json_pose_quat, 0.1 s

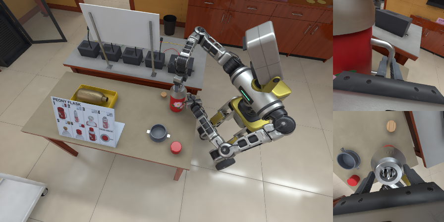R 369 -289 260, 0 0 -100, -74 -67 0, 80. L 271 -278 110, -17 -93 -34, -98 18 0, 12. Base. Camera 724 345 1089, -21 -49 -85, -93 36 2
{"right": {"position": [0.369, -0.289, 0.260], "rotation": [0.001, 0.915, -0.404, 0.002], "gripper": 0.080}, "left": {"position": [0.271, -0.278, 0.110], "rotation": [0.442, 0.522, -0.630, 0.368], "gripper": 0.012}, "base": [0.000, 0.000, 0.000]}

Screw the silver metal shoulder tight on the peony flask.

{"right": {"rotation": [0.000, 0.979, -0.205, 0.002]}, "left": {"rotation": [0.441, 0.523, -0.630, 0.368], "gripper": 0.000}}
